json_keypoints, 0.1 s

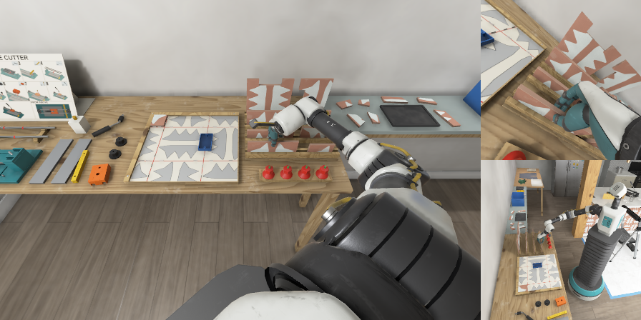R 442 -553 77, 0 -1 -100, 77 -64 0, 8, tips 15 34 125, 24 57 127, 6 57 125, -10 40 66, -21 39 59. Base. Head -40 50. Camera 50 -56 706, 49 -41 -77, -64 -77 0
{"arm": {"points": [442.6, -552.3, 197.3, 431.7, -544.3, 77.3, 453.0, -562.1, 77.4], "thumb": [14.7, 34.3, 124.9], "index": [24.0, 56.5, 126.5], "middle": [6.0, 57.5, 125.5], "ring": [-10.0, 40.2, 66.4], "little": [-21.5, 39.1, 59.2]}, "base": [0.0, 0.0, 0.000], "head": [-0.698, 0.871]}

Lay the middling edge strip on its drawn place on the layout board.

{"arm": {"points": [442.1, -552.8, 196.3, 434.2, -547.3, 76.3, 449.6, -560.1, 76.4], "thumb": [14.8, 35.1, 124.5], "index": [23.9, 55.5, 125.5], "middle": [6.0, 52.5, 125.5], "ring": [-10.1, 40.2, 66.6], "little": [-21.2, 39.1, 59.2]}, "base": [0.0, -0.1, 0.000]}
